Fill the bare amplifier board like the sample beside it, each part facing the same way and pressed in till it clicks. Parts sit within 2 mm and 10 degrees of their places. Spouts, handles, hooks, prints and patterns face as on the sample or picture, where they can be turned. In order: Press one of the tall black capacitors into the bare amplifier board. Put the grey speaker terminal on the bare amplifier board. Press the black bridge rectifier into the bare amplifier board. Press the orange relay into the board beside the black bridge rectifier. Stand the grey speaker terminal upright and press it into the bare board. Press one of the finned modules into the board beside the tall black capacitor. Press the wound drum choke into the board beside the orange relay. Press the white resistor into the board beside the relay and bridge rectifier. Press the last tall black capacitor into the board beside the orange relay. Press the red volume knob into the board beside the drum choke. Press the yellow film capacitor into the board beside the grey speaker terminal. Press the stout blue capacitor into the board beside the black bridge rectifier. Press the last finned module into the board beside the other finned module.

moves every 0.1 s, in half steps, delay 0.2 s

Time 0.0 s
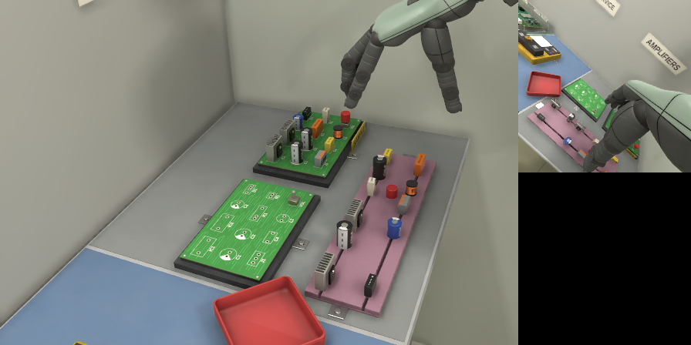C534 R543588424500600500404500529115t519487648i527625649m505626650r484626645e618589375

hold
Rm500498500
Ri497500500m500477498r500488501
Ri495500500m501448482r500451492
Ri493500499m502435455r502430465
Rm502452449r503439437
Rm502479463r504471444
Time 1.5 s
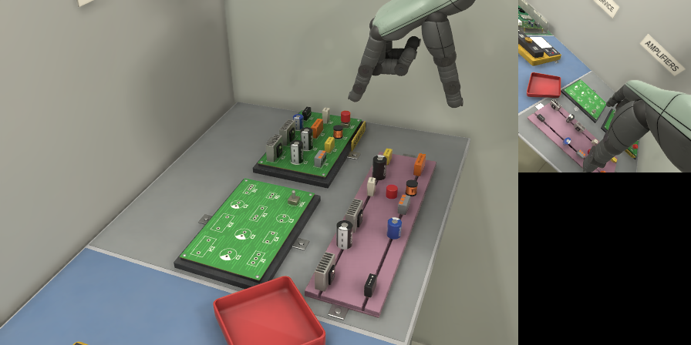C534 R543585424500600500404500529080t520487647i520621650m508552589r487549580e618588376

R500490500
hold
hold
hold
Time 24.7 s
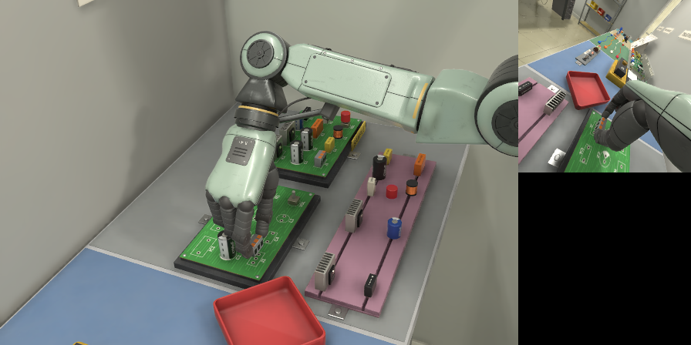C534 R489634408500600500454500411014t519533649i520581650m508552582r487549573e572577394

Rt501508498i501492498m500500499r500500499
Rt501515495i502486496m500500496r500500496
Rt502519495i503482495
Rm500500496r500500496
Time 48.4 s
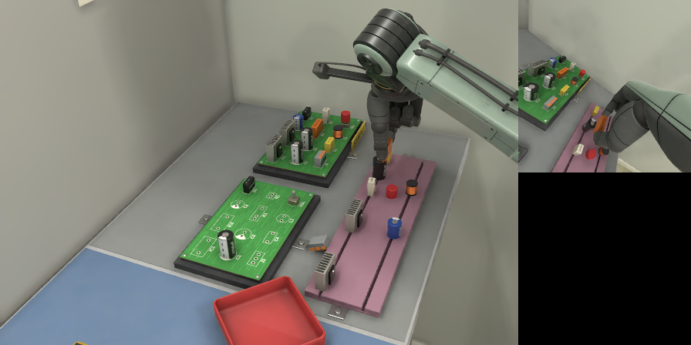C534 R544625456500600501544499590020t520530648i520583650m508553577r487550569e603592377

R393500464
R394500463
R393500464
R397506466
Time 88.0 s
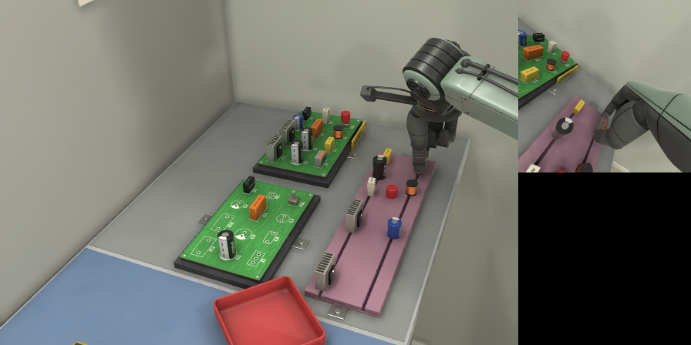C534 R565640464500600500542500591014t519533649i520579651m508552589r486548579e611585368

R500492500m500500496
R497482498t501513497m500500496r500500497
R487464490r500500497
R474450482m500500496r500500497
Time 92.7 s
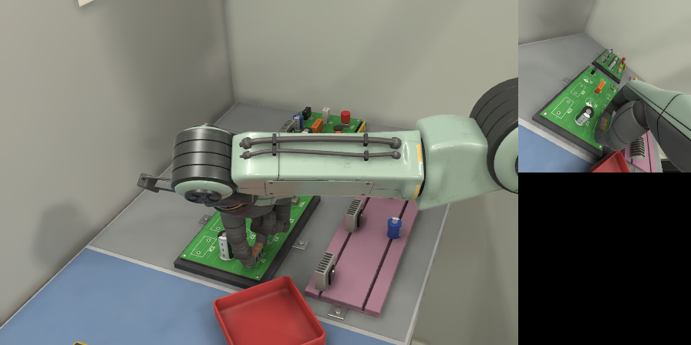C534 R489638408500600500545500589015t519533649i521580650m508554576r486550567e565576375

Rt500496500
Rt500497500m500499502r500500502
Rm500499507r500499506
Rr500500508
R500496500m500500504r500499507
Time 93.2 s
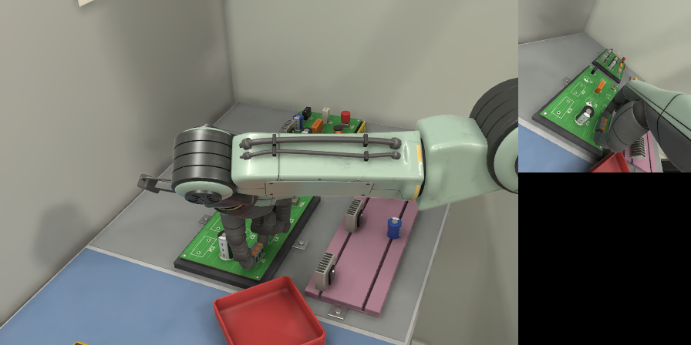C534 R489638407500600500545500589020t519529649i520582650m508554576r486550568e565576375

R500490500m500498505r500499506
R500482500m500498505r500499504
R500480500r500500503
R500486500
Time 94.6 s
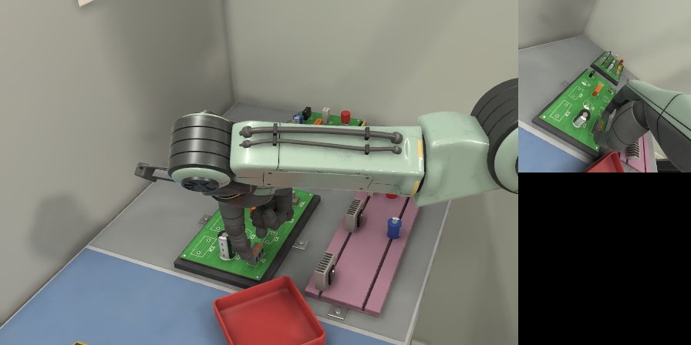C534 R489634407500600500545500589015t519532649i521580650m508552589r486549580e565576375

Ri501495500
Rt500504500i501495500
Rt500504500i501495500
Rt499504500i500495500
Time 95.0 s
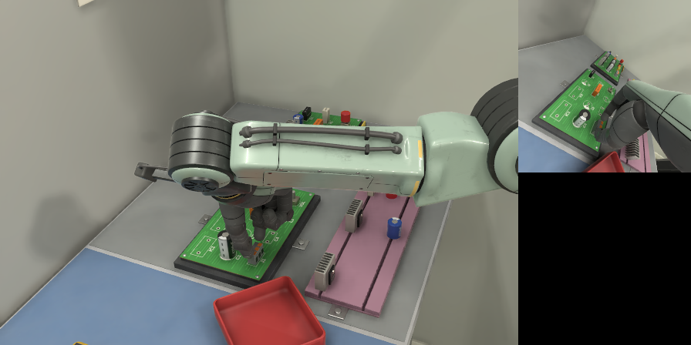C534 R489634407500600500545500589008t520536649i521574650m508552589r486549580e565576375

Rt499504500i500495500
Rt500504500i501495500
Rt500504500i500495500
Rt500504500i500495500
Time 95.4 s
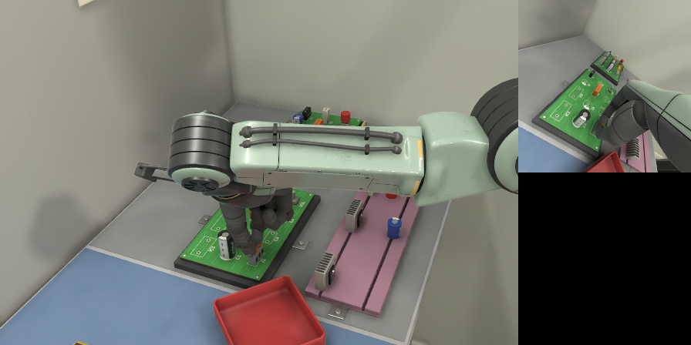C534 R489634407500600500545500589001t519541649i522569650m508552590r486549580e565576375

Rt500504500i500496500
R502502501t500505500
R503508502t500505500
R503514502t500503499i500496499
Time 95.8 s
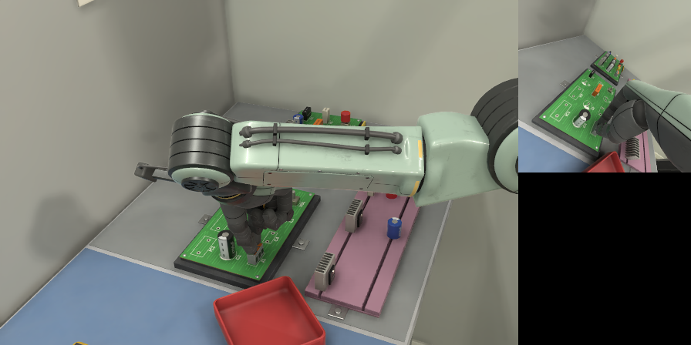C534 R489634407500600500545500589000t519545649i522563651m508552590r486549580e565576375

R504524500t501509497i502490497m500500497r500500498
R504532500t502515494i503483494m500499496r500500496
R505540499t502518494i503482493
R507544500t502515495i502485494m500500496r500500496
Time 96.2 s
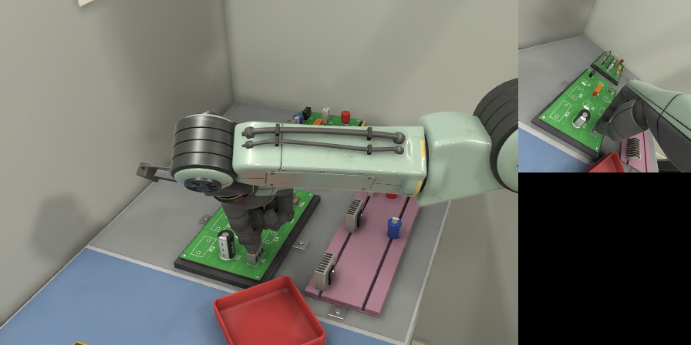C534 R489634408499600501545500589000t519547649i522562650m508552589r486549579e565576375

Rt503514496i503486495m500500496r500500497
R507538500m500500496r500500497
R504526500t503517494i503483493m500500496r500501497
R501514503t501510497i500490497r500501497
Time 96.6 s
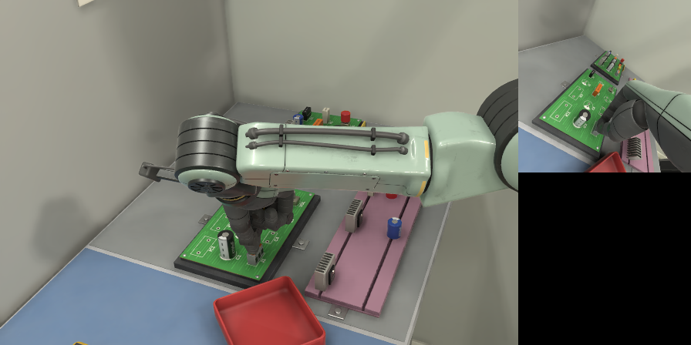C534 R489635408497600501545501589000t518548648i523561650m508552584r486549574e565576375

R501502503t502511496i501489496m500501498r500501498
R502496501t503518493i503483493m500501498r500501498
Rm500501498r500501498
Rm500501497r500501498
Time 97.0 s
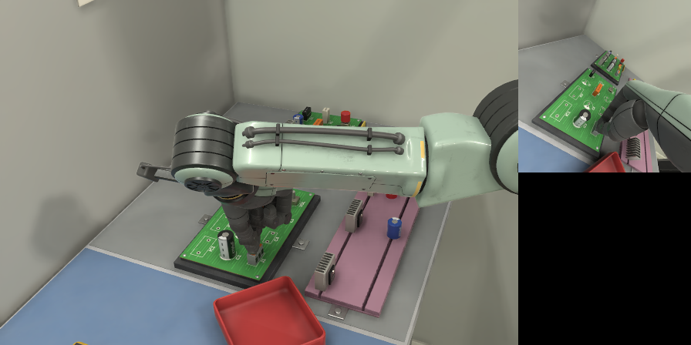C534 R489634408499600500545501589000t518548649i523561650m508552580r486550571e565576375

Rr500501498
hold
R500496500t503513495i502486495m500500501r500501500
R502488501t502496500i500504500m500499505r500498505
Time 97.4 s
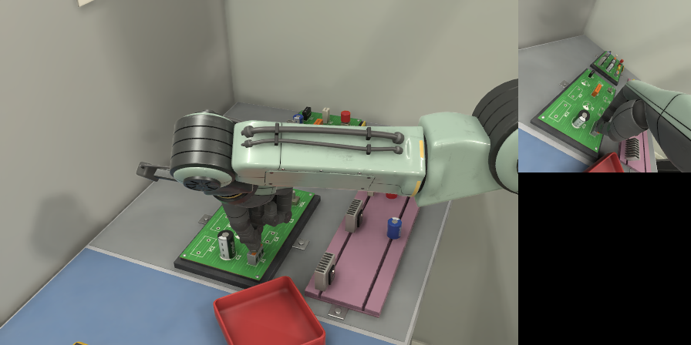C534 R489634408500600500545500589000t518549648i522561650m508554577r486551568e565576375

R504476509t502480501i497526502m500500507r500499506
R508462521t502479501i497528501m500498510r500497509
R520462533t500476500i497526499m500500509r500499508
R535474547i499513498
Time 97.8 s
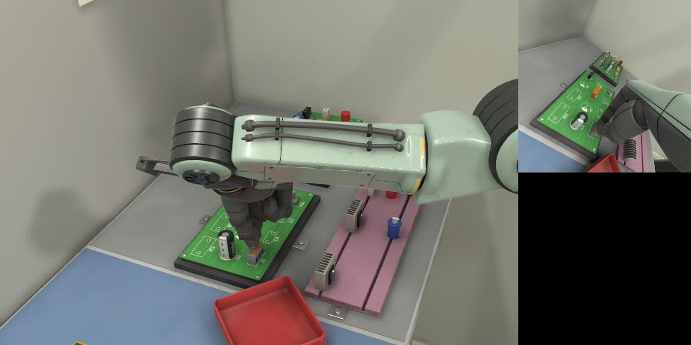C534 R489631409500600500545500589000t519544648i522566651m508553581r486550572e565576375

R554488551500498500500
R574496548
R592500541
R607500531501500498500
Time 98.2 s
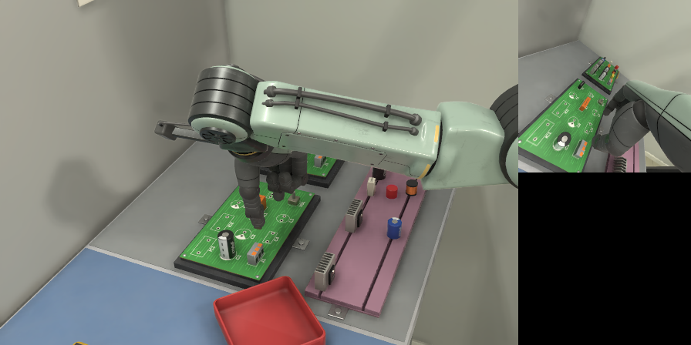C534 R497625418499600500544501590032t519521648i519592650m508553589r486549580e572579378

R608500522501498498500
R594500514
R569502506
R538502502
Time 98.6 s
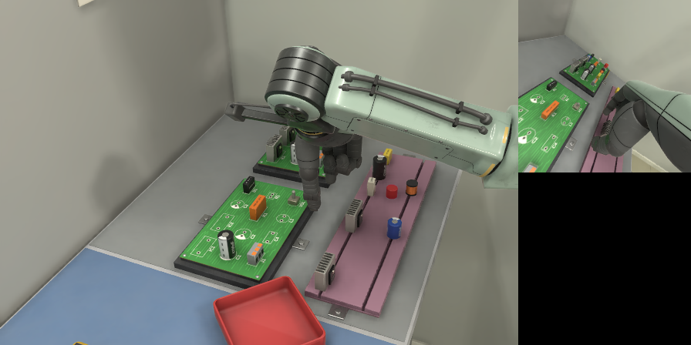C534 R519624426499600499543501590034t519520648i519592650m508553590r486549580e592584377

R515502502
hold
R500500500
hold
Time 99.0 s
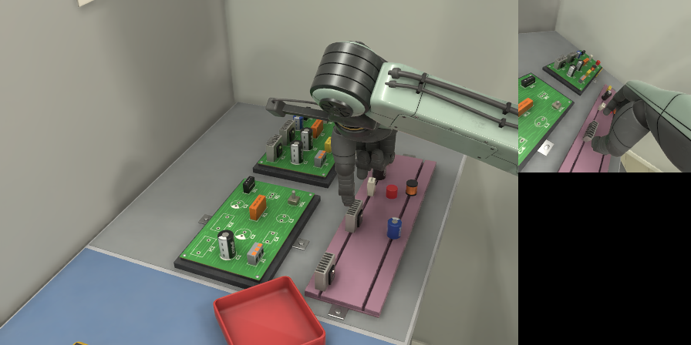C534 R529625427500600500543500590034t519520648i519592650m508553590r486549580e601585375

hold
hold
hold
hold
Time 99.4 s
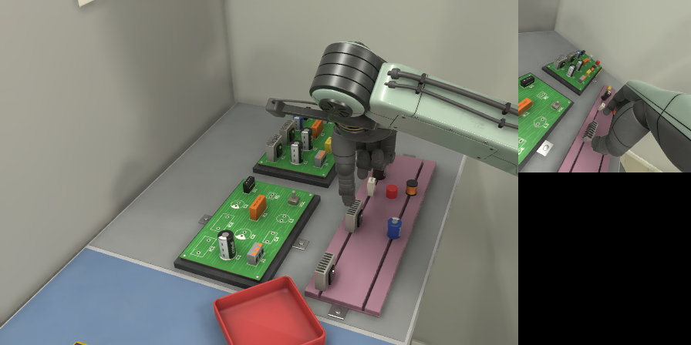C534 R529625427500600500543500590034t519520648i519592650m508553590r486549580e601585375

R500504500
R501510498500502500500
R503524499
R503536499500502500500
R501540498500502500500
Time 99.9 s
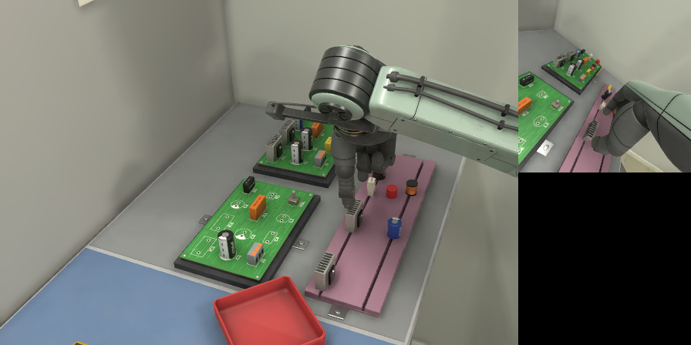C534 R529626427500600500544500590034t519520648i519592650m508553590r486549580e601585375

R500538500
R500528500
R500514500
hold
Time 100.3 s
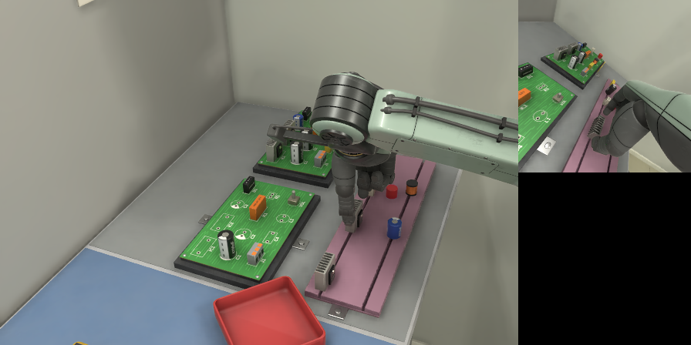C534 R530635427500600500545500589034t519520648i519592650m508553590r486549580e602585375

hold
R500500500
hold
Rt500502500i500497499
Rt500506500i500494499
Ri500494500
hold
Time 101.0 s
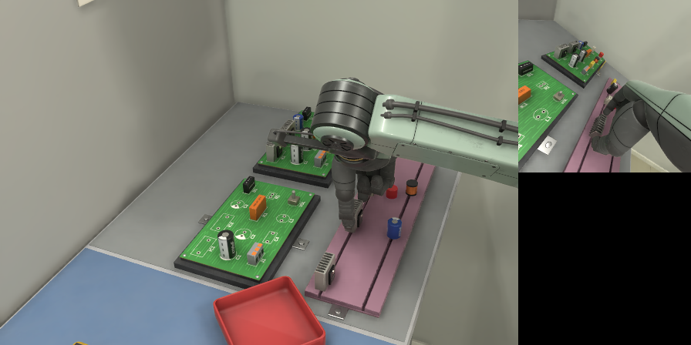C534 R530636427500600500545500589033t519520648i519592650m508553590r486549580e602585375

Rt500503500i500496500
Rt500503500i500495500
Rt500499500i500499500
Rt501503499i501495499m500500499r500500499
Rt501509499i501491498m500499496r500500496
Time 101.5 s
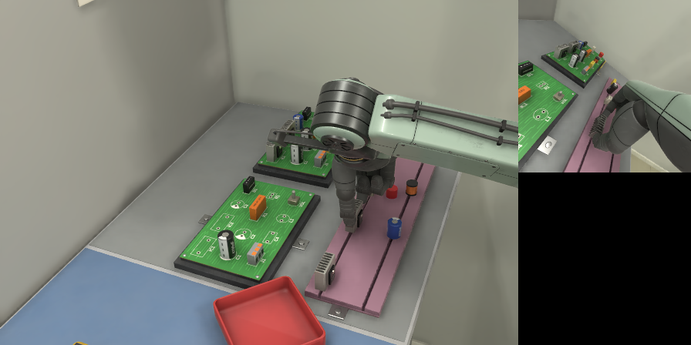C534 R530636427500600500545500589025t519525649i519586650m508553590r486549580e602585375

Rt501513498i501488497
Rm500500496r500500496
R498494499t501513498i502487498m500500496r500500497
R496484500m500500496r500500497
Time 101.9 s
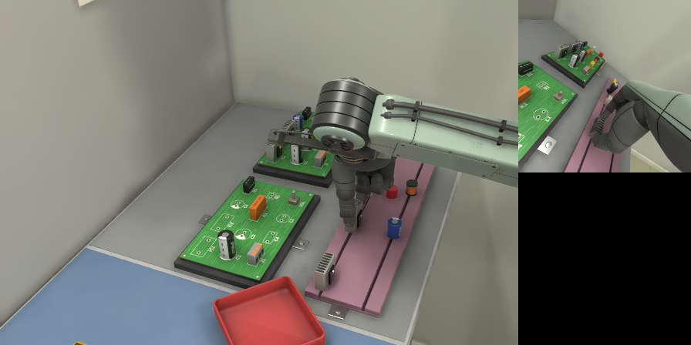C534 R530636427500600500545500589023t520526648i520584650m508552586r486549576e602585375

R483466501m500500496r500501497
R466452503m500500496r500501497
R436454502
R407466503m500500496r500501497
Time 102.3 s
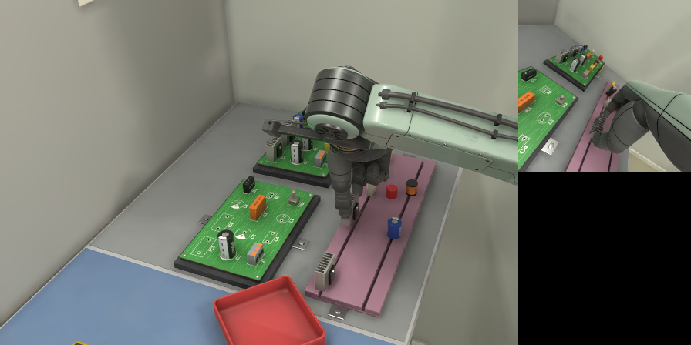C534 R527631427500600500545500589023t520526649i520584650m508552581r486549572e600585375

R390482502
R383494498
R385498494500498500500m500502499r500501498
R392498489
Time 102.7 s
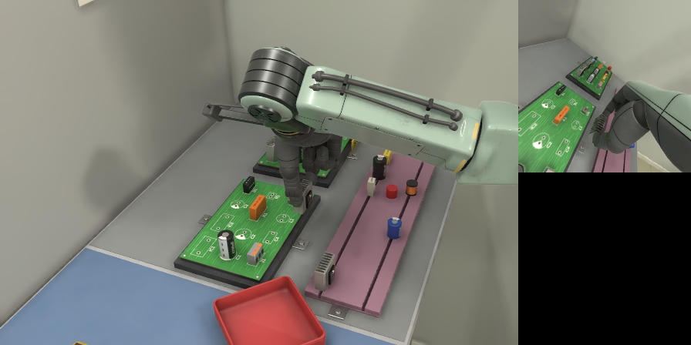C534 R506625427501600500545500589023t520526649i520584650m508552577r486551569e582582379

R404498482
R413500478
R424504476
R436510474501498503500
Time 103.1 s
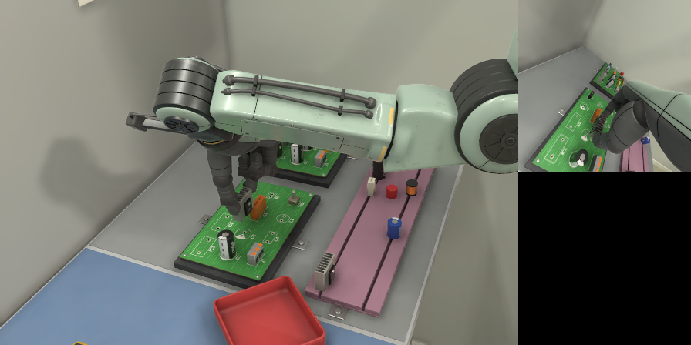C534 R483625423501600500544499590024t520526649i520584650m508554576r486552568e559573381

R452520476
R467526481
R482520487
R491512495
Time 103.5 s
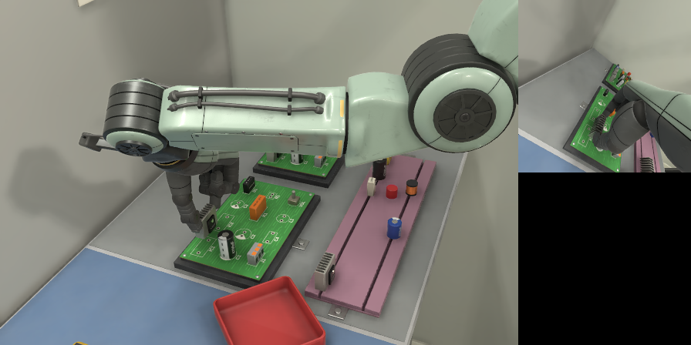C534 R470628418501600501544499590024t520526649i520584650m508554576r486552568e546564380

hold
hold
hold
R500500500
